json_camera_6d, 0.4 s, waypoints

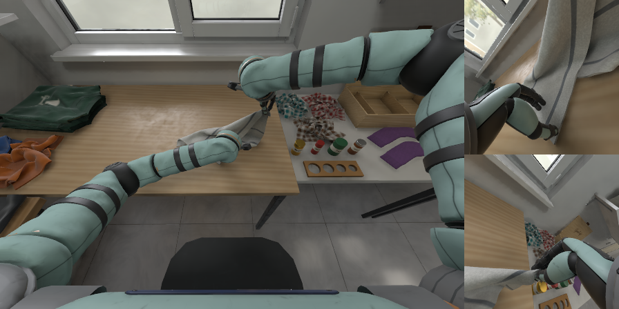R 119 -160 552, 6 52 85, 64 -67 37, 0, tips 5 32 104, 18 37 103, 4 46 107. L -57 0 627, -2 55 83, 50 73 -47, 40, tips 12 -13 105, 18 -66 105, 3 -66 105. Base. Head 0 49. Camera 1381, 0 -58 -82
{"right": {"position": [0.119, -0.160, 0.552], "rotation": [-0.765, -0.524, 0.374, 0.641, -0.673, 0.368], "gripper": 0.000, "thumb": [0.005, 0.032, 0.104], "index": [0.018, 0.037, 0.103], "middle": [0.004, 0.046, 0.107]}, "left": {"position": [-0.057, 0.000, 0.627], "rotation": [0.865, -0.411, 0.287, 0.501, 0.726, -0.471], "gripper": 0.040, "thumb": [0.012, -0.013, 0.105], "index": [0.018, -0.066, 0.105], "middle": [0.003, -0.066, 0.105]}, "base": [0.000, 0.000, 0.000], "head": [-0.001, 0.851]}

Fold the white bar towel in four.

{"right": {"position": [0.119, -0.160, 0.552], "rotation": [-0.765, -0.524, 0.374, 0.641, -0.673, 0.368], "gripper": 0.000, "thumb": [0.019, 0.072, 0.080], "index": [0.014, 0.016, 0.089], "middle": [0.004, 0.029, 0.097]}, "left": {"position": [-0.056, 0.004, 0.632], "rotation": [0.866, -0.410, 0.287, 0.500, 0.726, -0.471], "gripper": 0.040, "thumb": [0.012, -0.013, 0.105], "index": [0.018, -0.066, 0.105], "middle": [0.003, -0.066, 0.106]}, "base": [0.000, 0.000, 0.000], "head": [-0.003, 0.851]}
